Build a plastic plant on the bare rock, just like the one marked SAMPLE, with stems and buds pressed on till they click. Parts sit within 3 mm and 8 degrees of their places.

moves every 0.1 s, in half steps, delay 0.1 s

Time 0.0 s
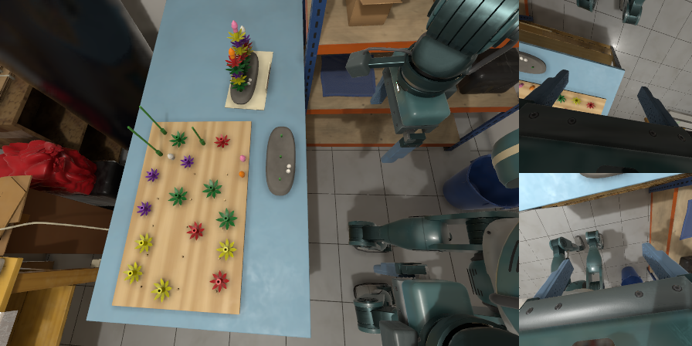C570 R548597305500600500500500600110e602546357 L536592231500600500500500400110e546549158

hold
B501500497
B503498489
B506496477
B510494466
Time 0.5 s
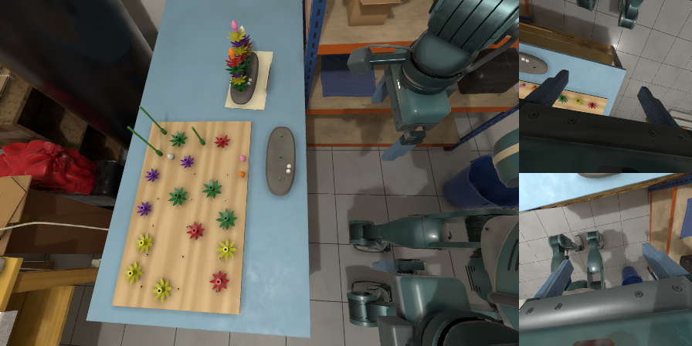C570 R549597307500600501502499600110e603546357 L535592233500600501498501400110e545549159

B513492455
B516490445
B518489437
B519488431
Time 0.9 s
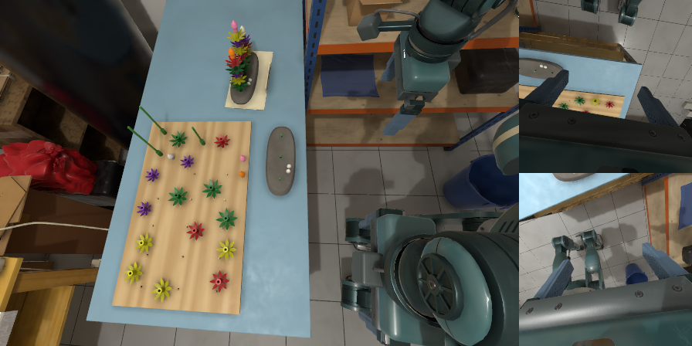C570 R554597321500600500516500599110e614546362 L530592250500600501484501401110e531549173

B520486426
B521485421
B523485418
B523486419
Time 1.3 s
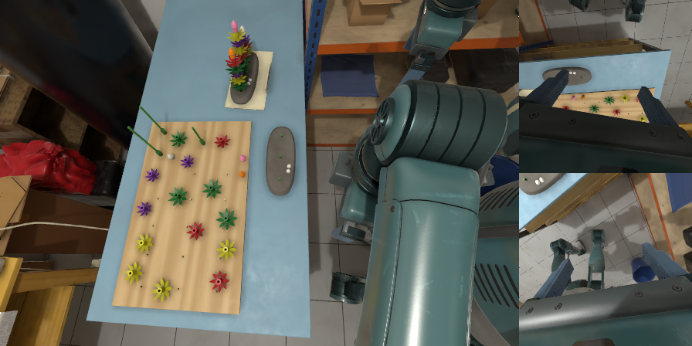C570 R567597340500600500537500593110e633546368 L527592276500600501462500407110e512549200

B522486421
B521486423
B520486428
B518488434
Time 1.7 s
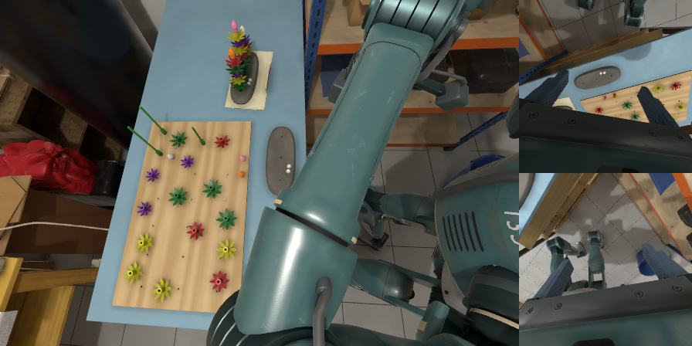C570 R583597357500600500558500582110e655546368 L530592304500600500442500419110e498549234

B516490441
B513492451
B511493460
B508495471
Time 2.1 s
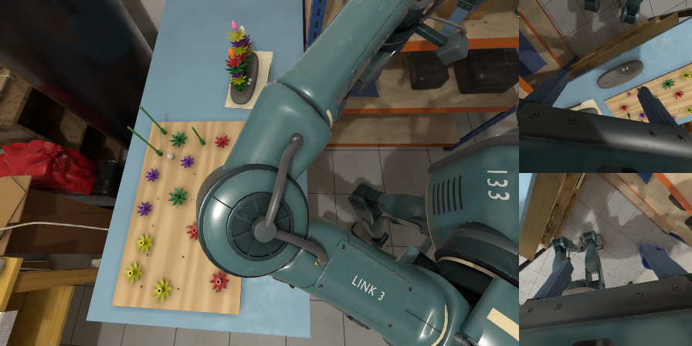C570 R598597366500600500570500571110e671546365 L537592323500600500429500429110e493549260

B505497483
hold
hold
B500500500
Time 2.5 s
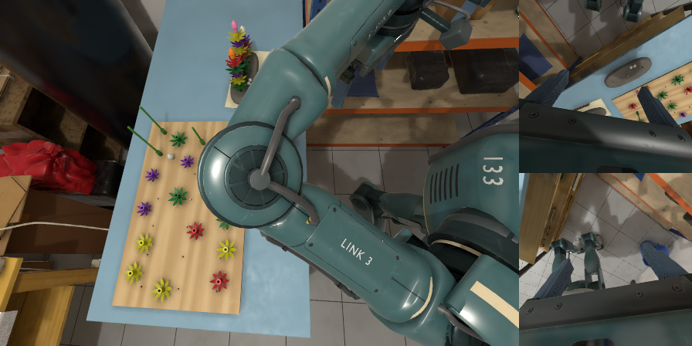C570 R602597368500600500573500568110e676546364 L539592327500600501426500432110e492549269

R500506500 L500506500
R500518500e500518500 L500518500e500518500
R500534500e500536500 L500534500e500536500
R500548500e500548500 L500548500e500546500
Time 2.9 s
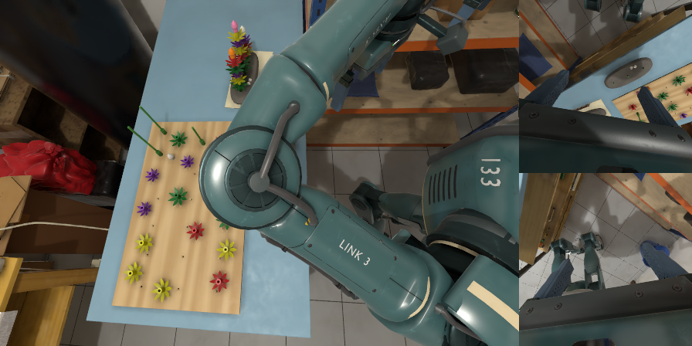C570 R602600368501600500573500568110e676547364 L539595327500600501426500432110e492550269

R499556502e501548503 L500556500e497550501
R500552500e501546503 L500552500e497546501
R500542500e500542500 L500542500e500542500
R500540500e501542498 L500538500e502540501
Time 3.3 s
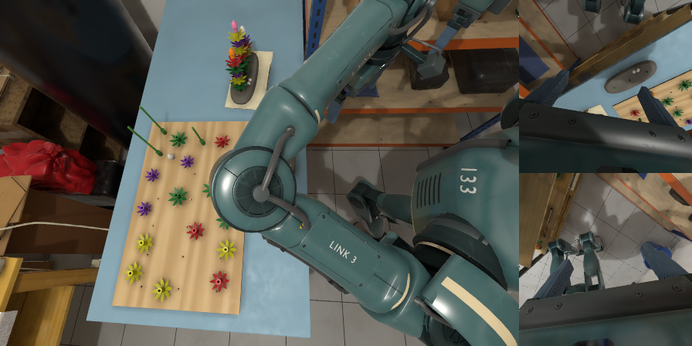C570 R602611368500600500573500568110e676557365 L539606327500600501426501432110e492560270

R500544500e500544500 L500542500e500544500
R500542500e500544500 L500542500e500542500
R500538500e501542498 L500540500e500540500
R500528500e499538496 L500528500e503536499
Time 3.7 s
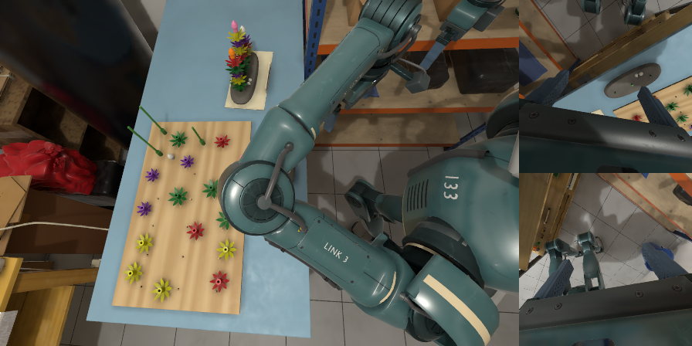C570 R602619368501600500573500568110e676566364 L539615327500600501426500432110e492569270

R500514500 L500514500
hold
hold
hold
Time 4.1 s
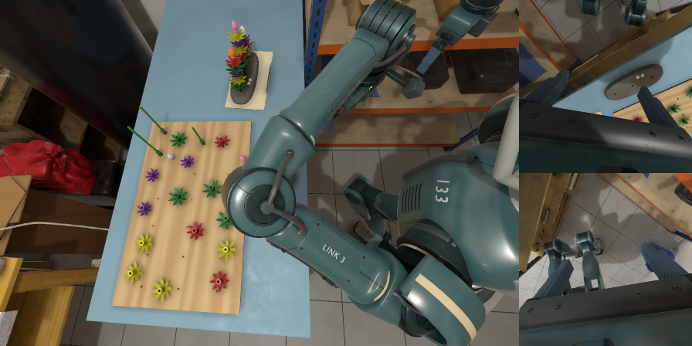C570 R602622368500600500573500568110e676571364 L539617327500600501426501432110e492574269

hold
E501500
E515498
E542494
E576488
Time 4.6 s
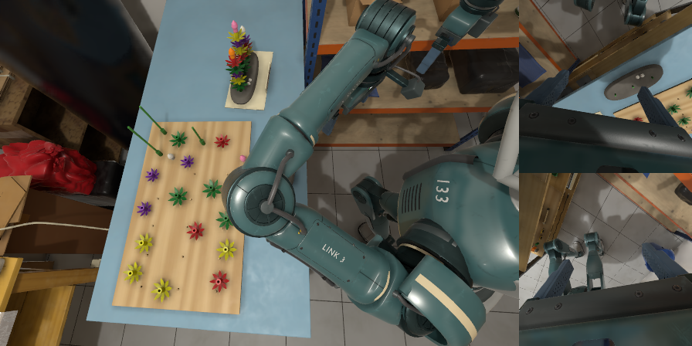C570 R602622368501600500573500568110e676571364 L539617327500600501426500432110e492574269

E608484
E630480
E640479
E633480
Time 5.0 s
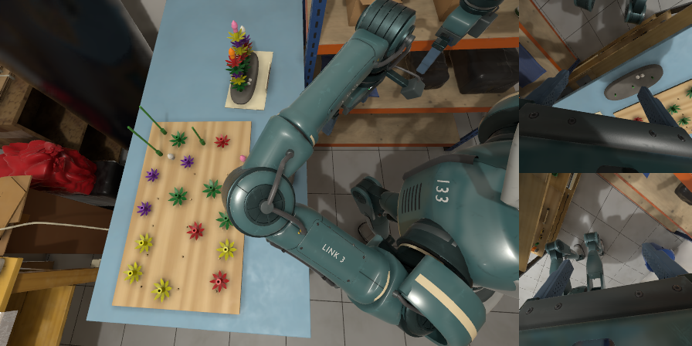C570 R602622368501600500573500568110e676571364 L539617327500600501426500432110e492574269

E613483
E580488
hold
hold
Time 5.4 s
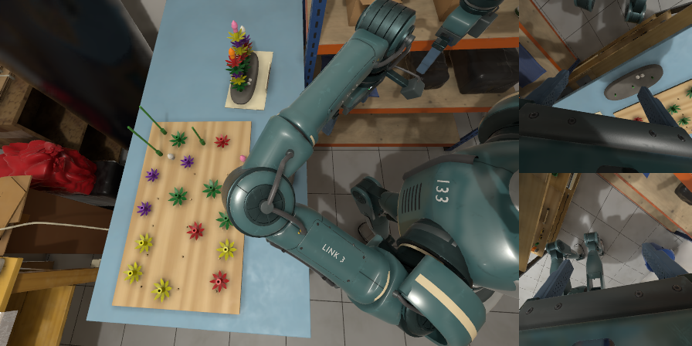C570 R602622368501600500573500568110e676571364 L539617327500600501426500432110e492574269

hold
hold
hold
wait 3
L496500501502494499500
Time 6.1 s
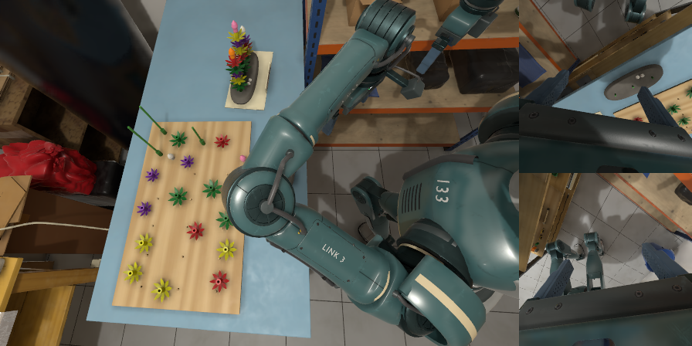C570 R602622368501600500573500568110e676571364 L539617327500600501426500432110e492574269

L491500505505486496500
L486498508508474493500e485512484
L479498512512464490500e479518479
L472498517517454487500e473522470
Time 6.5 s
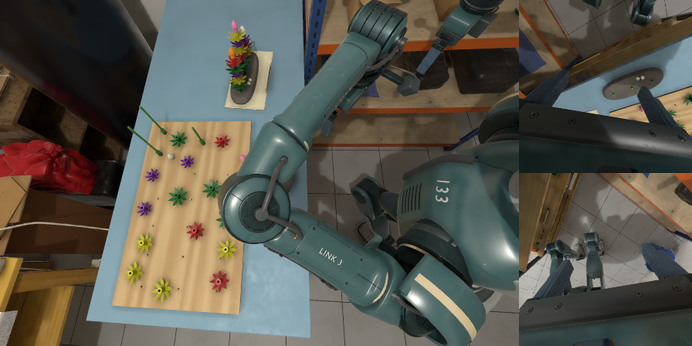C570 R602622368501600500573500568110e676571364 L537617329503600505436506423110e491575268

L465496516518444484500e468524463
L459496518519434478500e467528458
L451494518520428475500e467532451
L443492519523422470500e467534443
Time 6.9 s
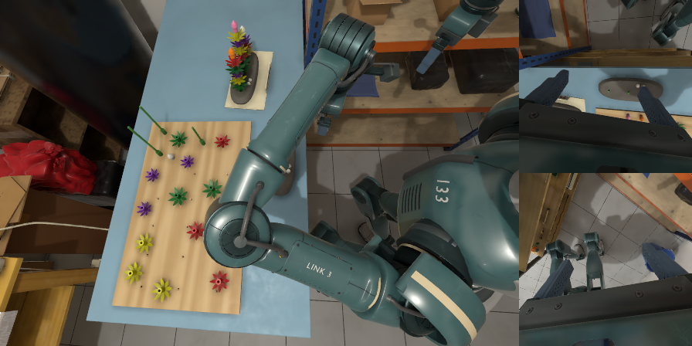C570 R602622368500600500573500568110e676571364 L529616332511597522476524406110e485580261

L438490516522418467500e467538439
L433488513522416462500e471540438
L429490508522418460500e477538434
L428488504519420459500e481538435
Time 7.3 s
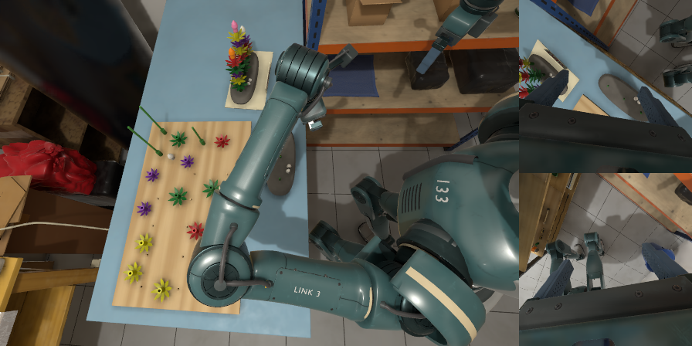C570 R602622368501600500573500568110e676571364 L516614335515588544539536415110e478588248

L427488499519422457500e485538436
L429488494519428459500e490536436
L433488491520434461500e495530439
L438490489518442461500e498526442
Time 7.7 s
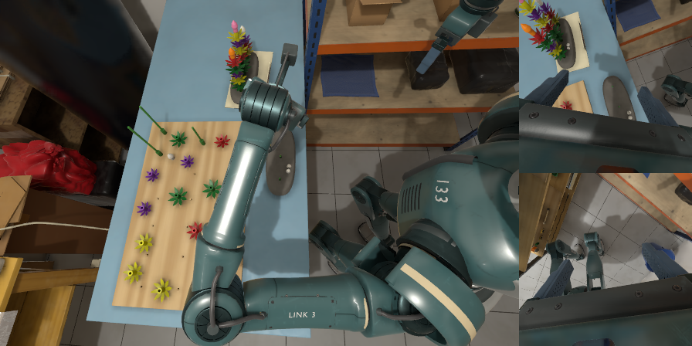C570 R602622368501600500573500568110e676571364 L500612335510576564586526455110e475595234

L446490487515450466500e500522450
L452492487514458471500e503518460
L463494488512468478500e503516468
L472496491508476483500
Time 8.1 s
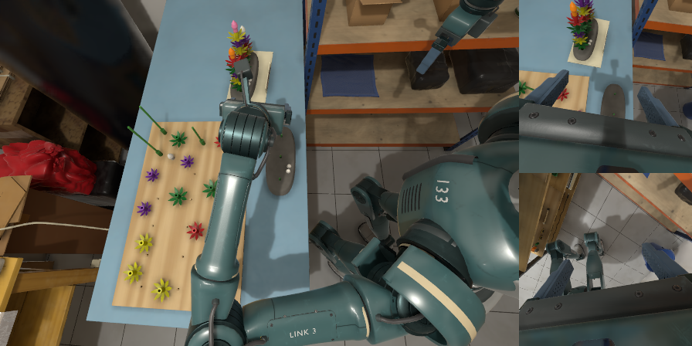C570 R602622368501600500573500568110e676571364 L489610332503567574599507489110e475600224

L484496494505484488500
L493498498
L498500499
hold
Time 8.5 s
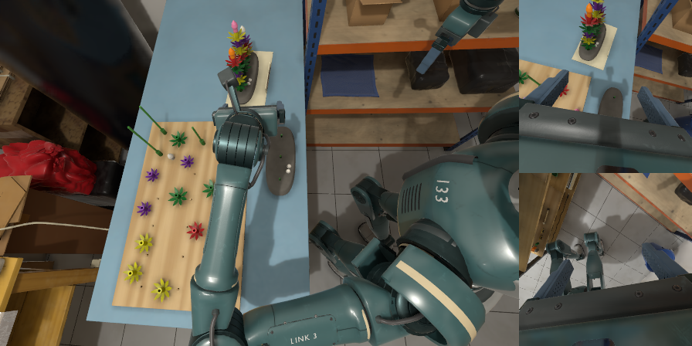C570 R602622368501600500573500568110e676571364 L486609331501564577600500499110e475602220

hold
L477522500500500500460
L452546499500500500460
L430564497500500500460
L424570497500500500460
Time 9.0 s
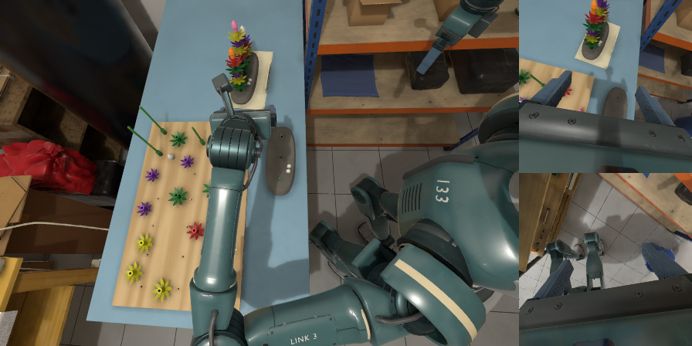C570 R602622368501600500573500568110e676571364 L481614331501564577600500499097e475604219

L420578496500500500460
L420578496500500500460
L418576497500500500460
L420574496
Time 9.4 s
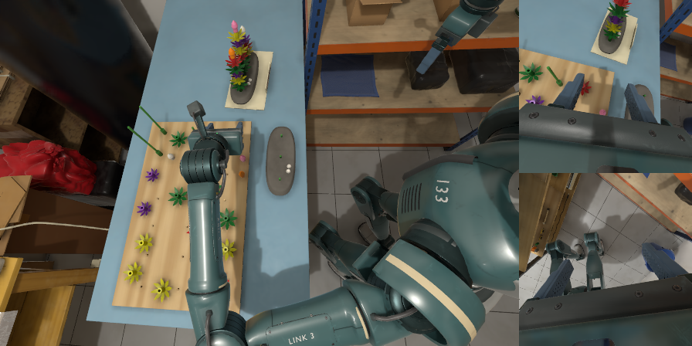C570 R602622368501600500573500568110e676571364 L465629330501564576600500499061e475611216

L418578497
L420576496501500502500
L427568498
L437558498
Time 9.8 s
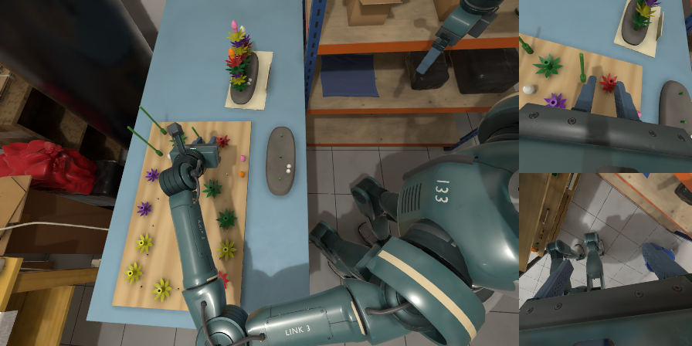C570 R602622368501600500573500568110e676571364 L448645330501564577600500498030e475616218

L460538499
L481518499
hold
hold
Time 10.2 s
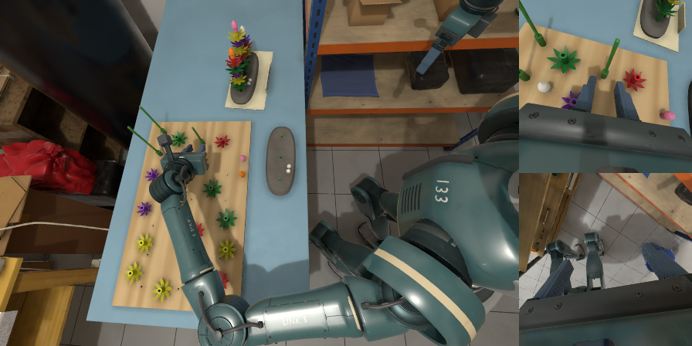C570 R602622368501600500573500568110e676571364 L439654329501564577600500498030e474620222

hold
L501516516
L501532533e495506533
L503538539
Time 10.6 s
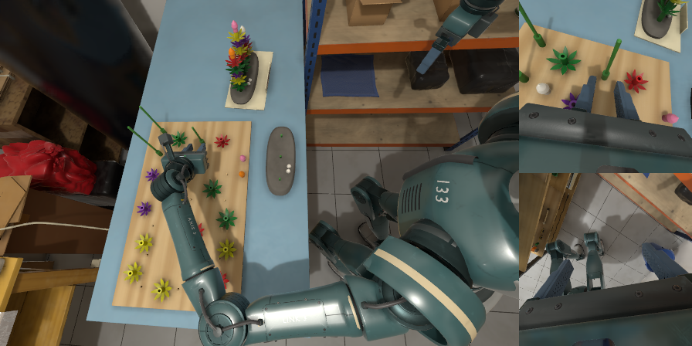C570 R602622368501600500573500568110e676571364 L439656332501564577600500499030e474620223

L501528533
L502524529
L499520525
L501512516
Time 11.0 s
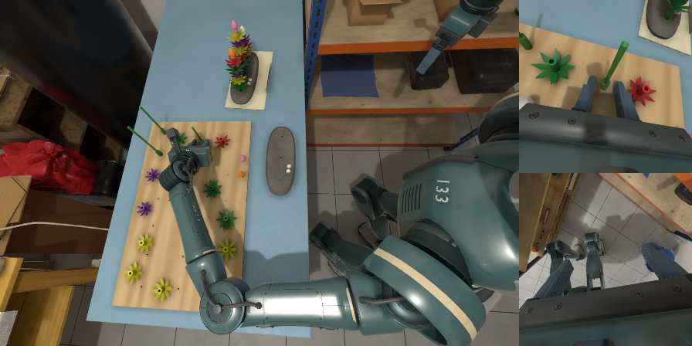C570 R602622368501600500573500568110e676571364 L439662338501564577600500498030e474623230

hold
hold
L500498500500500500470
hold
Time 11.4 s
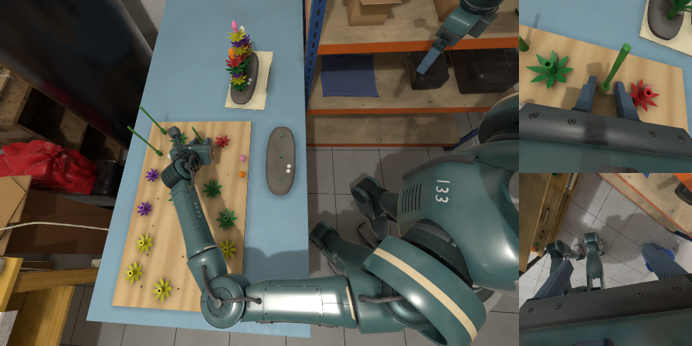C570 R602622368501600500573500568110e676571364 L439663340501564577600500499028e474623232

hold
hold
hold
hold
L500476500
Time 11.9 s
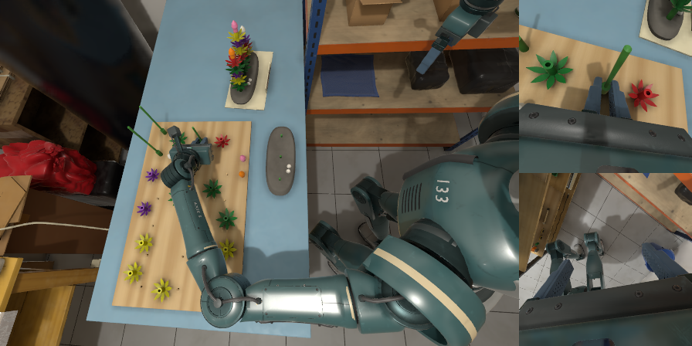C570 R602622368501600500573500568110e676571364 L439663340501564577600500499013e474623232

L502452499
L521438500500508500500
L544446502500520500500
L568468503500530500500
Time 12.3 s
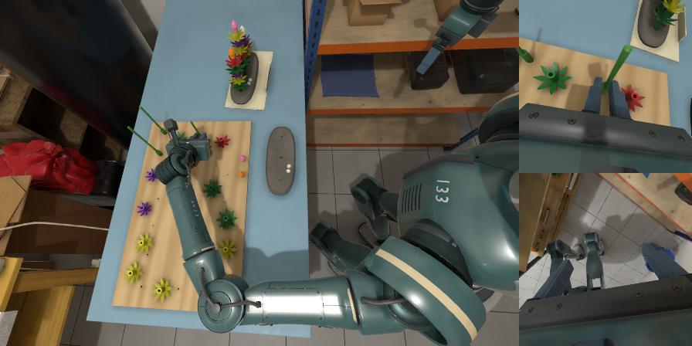C570 R602622368501600500573500568110e676571364 L442653340504564576600500495013e473620231

L582494503499536498500
L590508503499538498500
L590508503500540500500
L588508503500538500500
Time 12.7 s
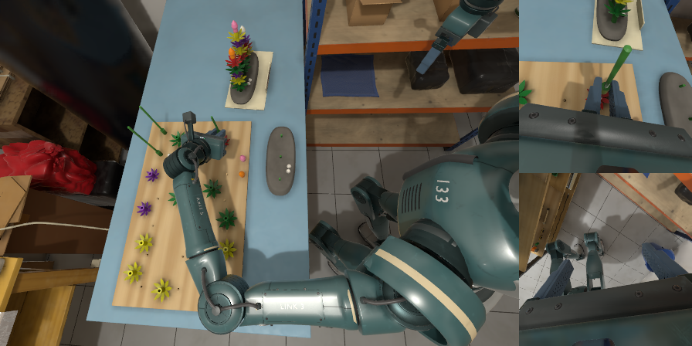C570 R602622368501600500573500568110e676571364 L459652341523565573595500470013e473620231

L588508503499538498500
L588510503499538498500
L586508502500538500500e500504521
L578506502500536500500e500502523
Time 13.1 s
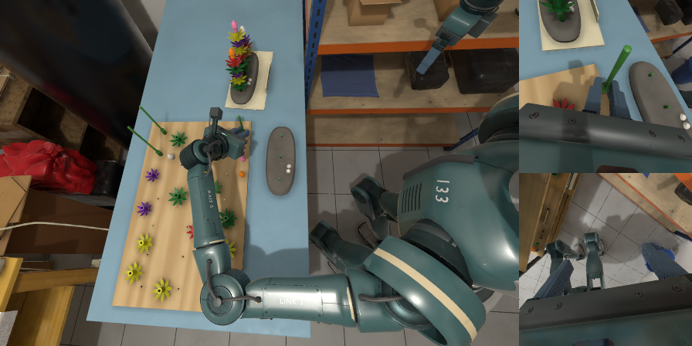C570 R602622368501600500573500568110e676571364 L478654341542565564583500445013e474623233

L565506502500530500500
L542504500499518498500
L516502499
hold
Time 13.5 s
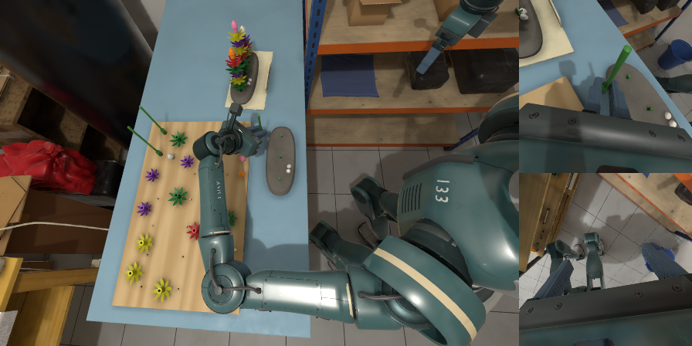C570 R602622368501600500573500568110e676571364 L489654342553565555572500431013e474623238

hold
hold
L516500499
L533500499
L543500498
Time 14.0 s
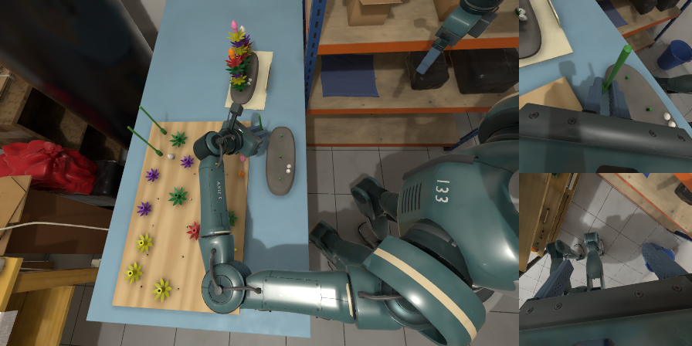C570 R602622368501600500573500568110e676571364 L490654342553564555572500431013e474624237

L543500498
L541500498
L535500498
L527502498
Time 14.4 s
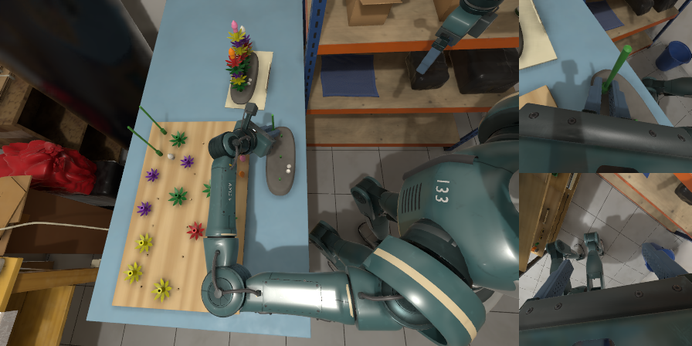C570 R602622368501600500573500568110e676571364 L499655341553564555572500431013e474624236

L518504499
L511506501
L506506500
L504506501
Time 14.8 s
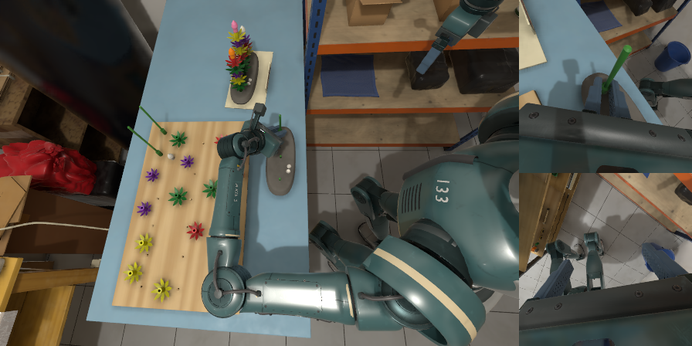C570 R602622368501600500573500568110e676571364 L503655341553564555572500431013e474624236

L502506501
L502506501
L502506499
L502510499
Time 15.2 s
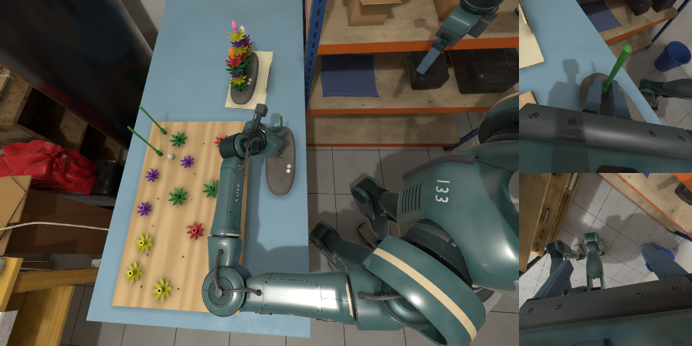C570 R602622368501600500573500568110e676571364 L504656341553564555572500431013e474624236

L500512500
L500514500
hold
hold
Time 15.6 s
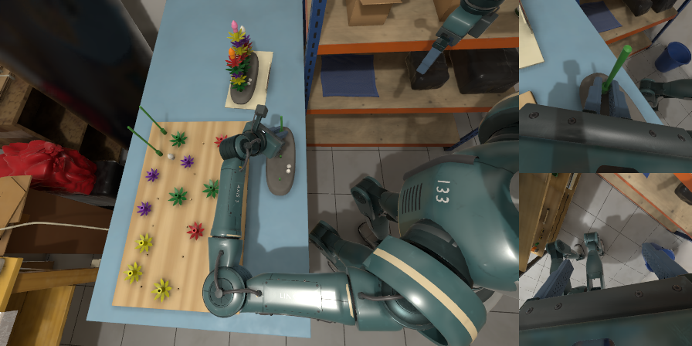C570 R602622368500600500573500568110e676571364 L504657341553564556572500431013e474625236

L498498501
L497488497
L499490498
L502496499
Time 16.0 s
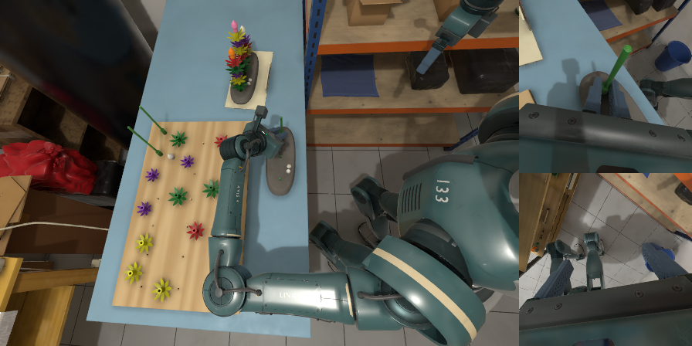C570 R602622368501600500573500568110e676571364 L504658341553564555572500431013e474625236

L504498501
L505500503
L503500503500502500500
L499500504
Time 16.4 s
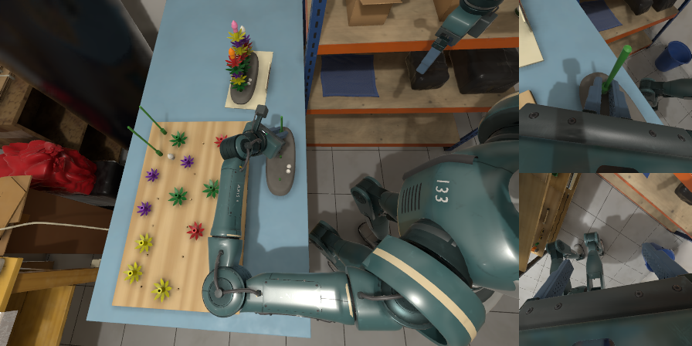C570 R602622368501600500573500568110e676571364 L504657341553565555573500431013e474624236

L497500503
L494502502
L496506501
L500510500
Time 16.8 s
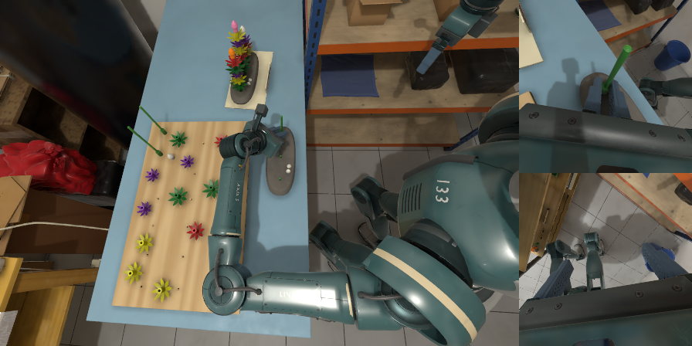C570 R602622368501600500573500568110e676571364 L504657341553565555572500430013e474625237

hold
hold
L499500498
hold
L500502500
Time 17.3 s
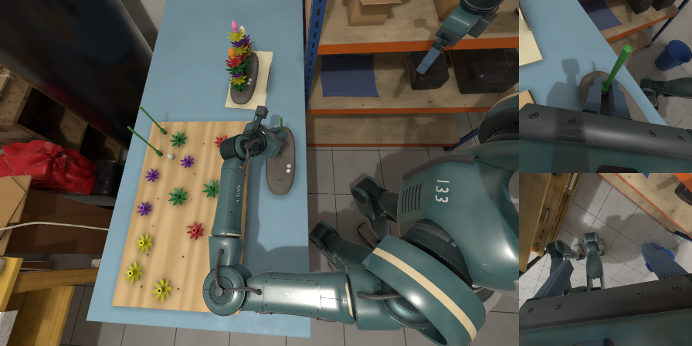C570 R602622368501600500573500568110e676571364 L504658341553565555572500431013e474625236

L500506500
L500512500
L500516500
L500520500
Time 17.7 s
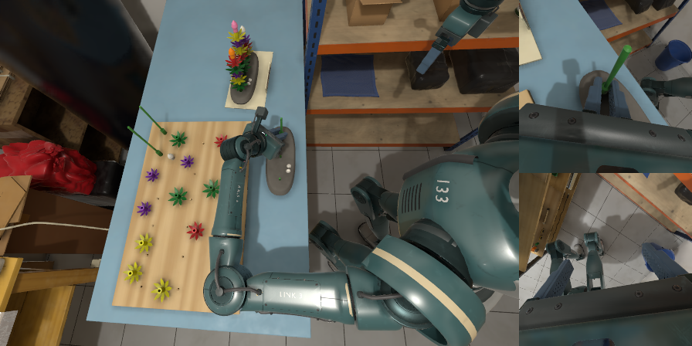C570 R602622368501600500573500568110e676571364 L504659341553564555572500431013e474626236

L500526500
L500530500
hold
hold
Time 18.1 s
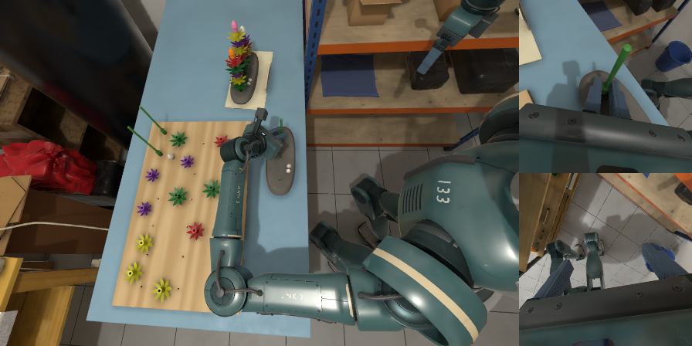C570 R602622368500600500573500568110e676571364 L504659341553563556572501431013e474626236

L502522499
L502514499
L502510499
L500506500
hold
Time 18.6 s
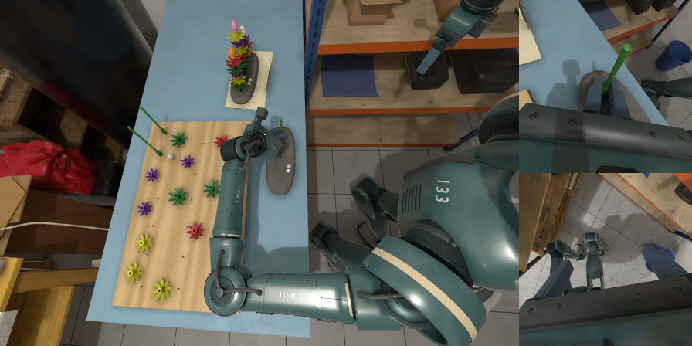C570 R602622368501600500573500568110e676571364 L504659341553564556572500431013e474626236

hold
L500502500498500501509
L500500500
L500496500500500500509
